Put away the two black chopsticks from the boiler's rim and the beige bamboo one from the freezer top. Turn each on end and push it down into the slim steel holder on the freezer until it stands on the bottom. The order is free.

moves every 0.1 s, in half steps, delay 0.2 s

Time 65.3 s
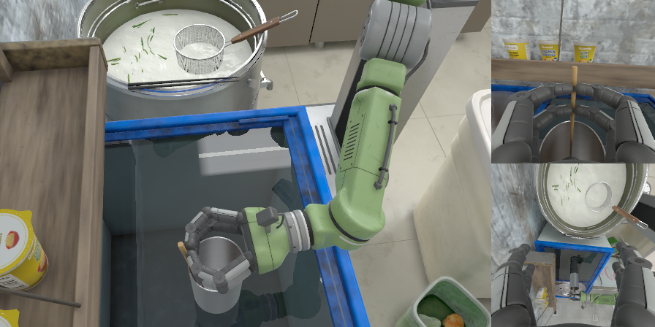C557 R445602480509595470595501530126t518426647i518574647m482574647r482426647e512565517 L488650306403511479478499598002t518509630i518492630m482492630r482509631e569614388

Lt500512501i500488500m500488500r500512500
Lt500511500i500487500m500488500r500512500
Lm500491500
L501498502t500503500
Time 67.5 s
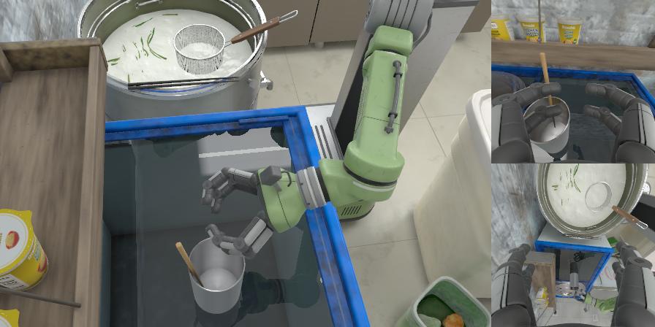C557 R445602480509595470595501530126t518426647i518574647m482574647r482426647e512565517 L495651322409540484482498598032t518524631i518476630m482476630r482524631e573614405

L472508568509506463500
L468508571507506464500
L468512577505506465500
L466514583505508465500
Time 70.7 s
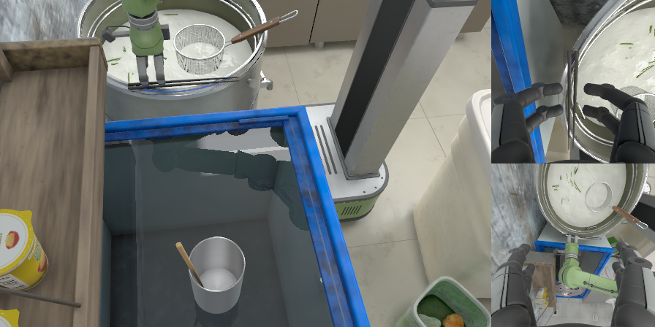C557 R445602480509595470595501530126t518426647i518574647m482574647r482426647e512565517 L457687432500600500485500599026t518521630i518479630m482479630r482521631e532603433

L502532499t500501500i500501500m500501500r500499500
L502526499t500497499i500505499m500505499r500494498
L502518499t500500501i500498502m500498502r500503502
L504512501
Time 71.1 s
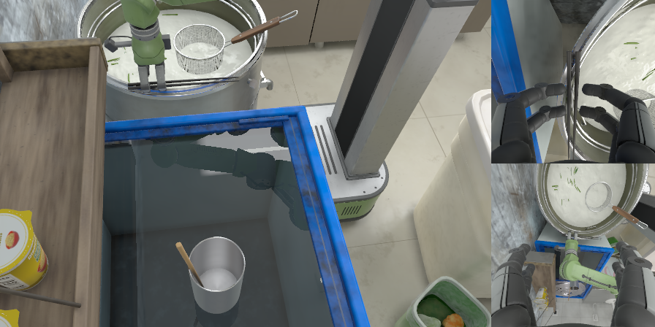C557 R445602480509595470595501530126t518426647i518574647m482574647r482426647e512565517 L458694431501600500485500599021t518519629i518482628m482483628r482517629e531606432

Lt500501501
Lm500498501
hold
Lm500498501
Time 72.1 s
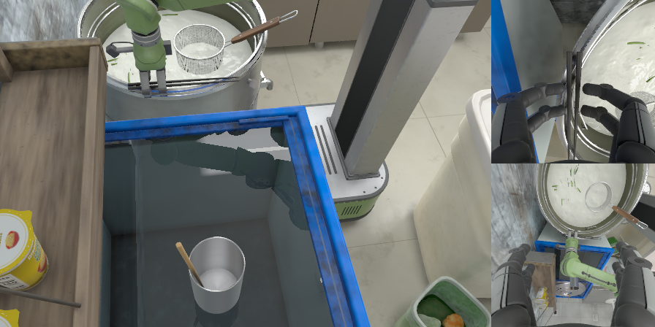C557 R445602481509595470595501530126t518426647i518574647m482574647r482426647e512565517 L458697431500600500485500599023t518520631i518481630m482481630r482520631e530606432

hold
Lt500497500i500502500m500501501r500497500
L502500499t500495500i500505500m500504501r500495500
L500500500t500495500r500495500
Lt500496500i500505501m500504501r500495500
L503500501t500497500i500505500m500504500r500495500
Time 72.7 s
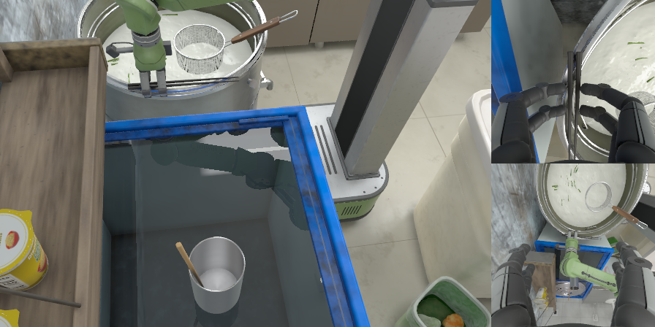C557 R445602480509595470595501530126t518426647i518574647m482574647r482426647e512565517 L458697431500600500485500599017t518516631i518484630m482483630r482516631e530606432

Lt500497500i500499500m500505501r500495500
L503500501t500497500i500499499r500495500
Lt500499500m500499501r500499500
L505500503t500500498i500505498m500503498r500496497
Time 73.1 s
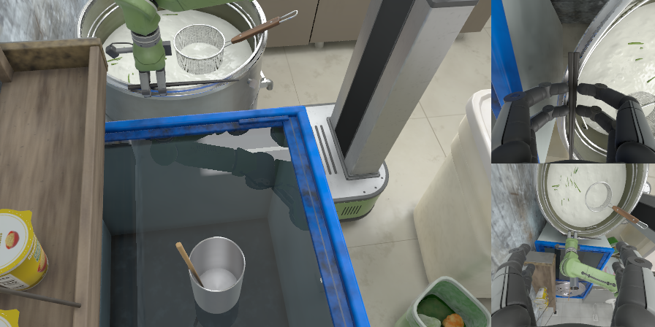C557 R445602480509595470595501530126t518426647i518574647m482574647r482426647e512565517 L457697431500600500485500599011t518512631i518485631m482487630r482511631e530606432

Lt500498497i500509496m500506496r500493495
Lt500496497i500511495m500509495r500491494
Li500508496
Li500507497
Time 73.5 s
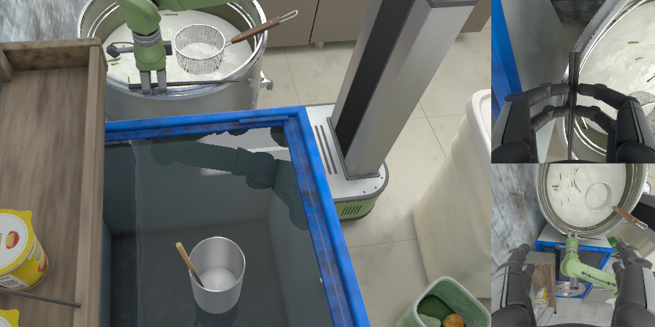C557 R445602481509595470595501530126t518426647i518574647m482574647r482426647e512565517 L458697431500600500485500599008t518512629i518488629m482488629r482510630e530606432

hold
L502492499
L502484499
L504476499
L506472498499502503500
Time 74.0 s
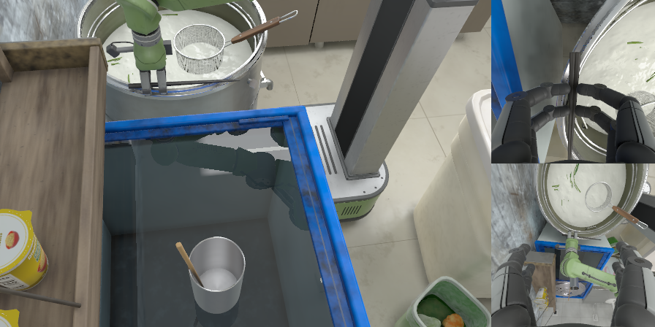C557 R445602480509595470595501530126t518426647i518574647m482574647r482426647e512565517 L458696431500600500485500599007t518511630i518488630m482488629r482510630e530606432

L513466494499504504500
L522460489497508505500
L529450478496510508500
L533440466497512511500
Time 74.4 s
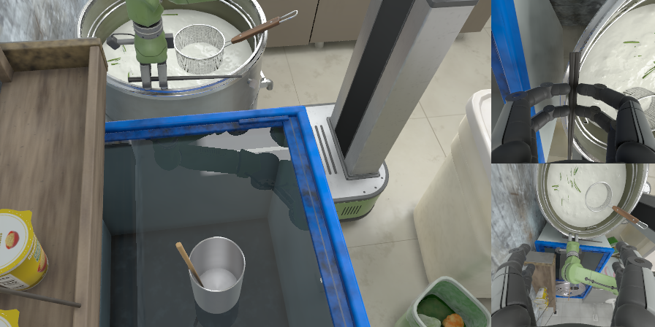C557 R445602480509595470595501530126t518426647i518574647m482574647r482426647e512565517 L459690430498600499487500599007t518511630i518488630m482488629r482510630e534606432

L538434450498514513500e567504487
L537430433500512515500e564504484
L531432421502510514500
L525436414504508513500
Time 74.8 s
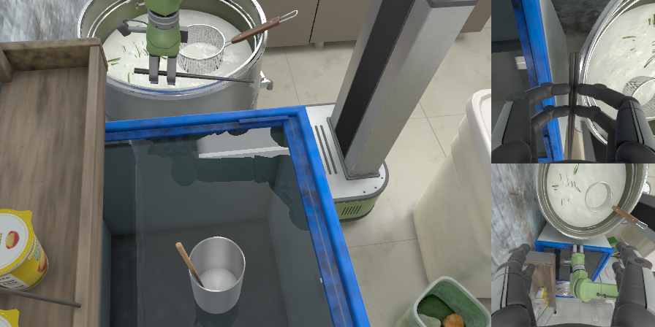C557 R445602480509595470595501531126t518426647i518574647m482574647r482426647e512565517 L466677421488599498497502600007t518511630i518488630m482488629r482510630e548606430

L520440412506504513500
L519442408506502513500
L518446406507502515500e508496472
Re497500499 L518448406505502515500e503506472
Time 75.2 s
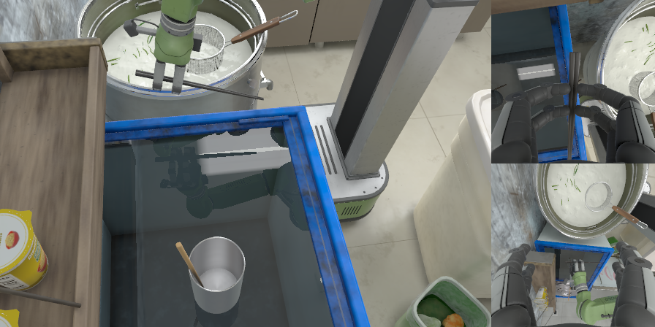C557 R445602480509595470595501530126t518426647i518574647m482574647r482426647e512565517 L471663403478597503501497600007t518511630i518488630m482488629r482510630e558605426

L520446405506500517500e503502470
L524446406504498520500
L529448409503498522500
L532448410502496525500
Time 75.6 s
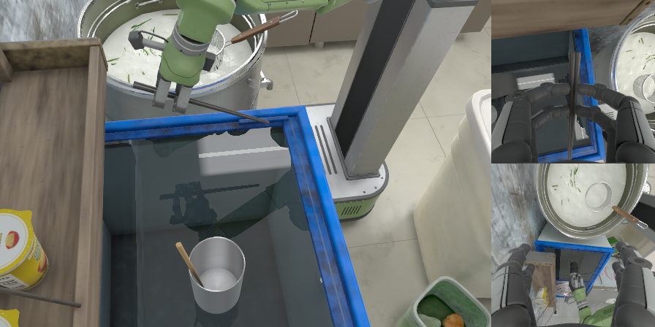C557 R445602480509595470595501530126t518426647i518574647m482574647r482426647e512565517 L474653385467594507503493600007t518511630i518488630m482488629r482510630e560604420

L537448412500496527500
L541448413499496530500
L546448416498494532500
L548448420496492535500
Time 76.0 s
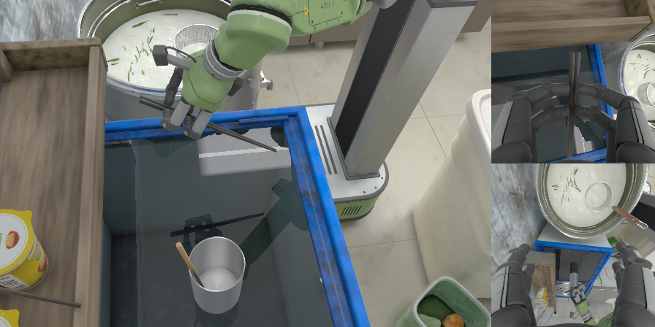C557 R445602480509595470595501530126t518426647i518574647m482574647r482426647e512565517 L480642365450586508502491600007t518511630i518488630m482488629r482510630e563603414

L551450423495490535500
L551452425495490535500
L550454427493490536500
L549456430493488536500
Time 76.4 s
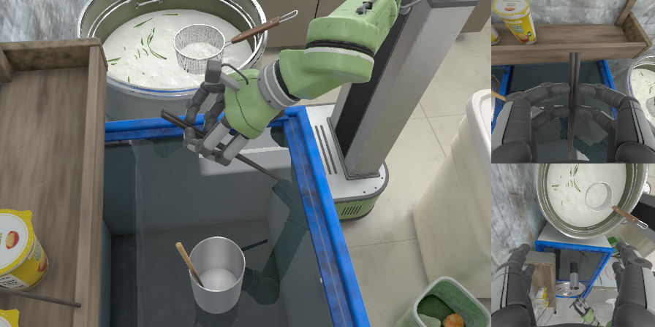C557 R445602480509595470595501530126t518426647i518574647m482574647r482426647e512565517 L491629344427569503498494600007t518511630i518488630m482488629r482510630e569604410

L547456432493486536500
L546458435492486534500
L545458437492486534500
L544460440491486532500
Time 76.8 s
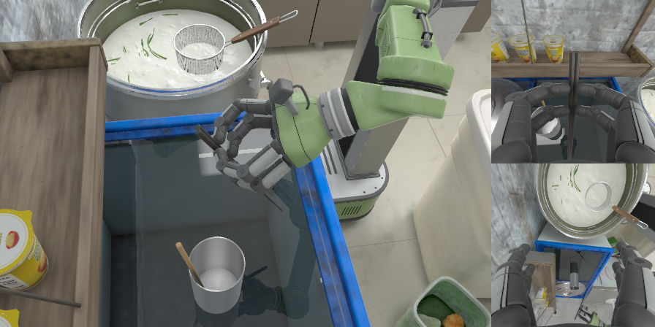C557 R445602480509595470595501530126t518426647i518574647m482574647r482426647e512565517 L499620330413550494491497600007t518511630i518488630m482488629r482510630e574605406

L537466446492488528500
L528472457495488523500
L518480471497492516500
L510488484497494511500
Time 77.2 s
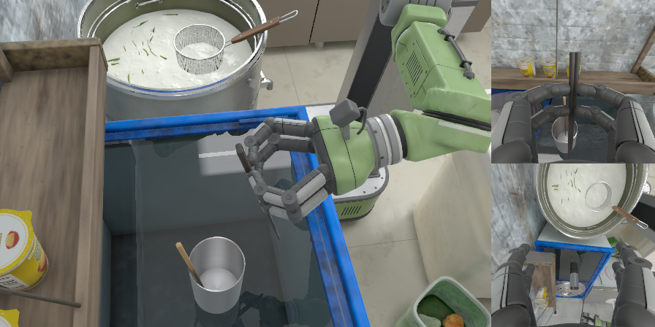C557 R445602480509595470595501530126t518426647i518574647m482574647r482426647e512565517 L508611316405528483483500598007t518511630i518488630m482488629r482510630e577607402

L503494495
L501496502
hold
hold
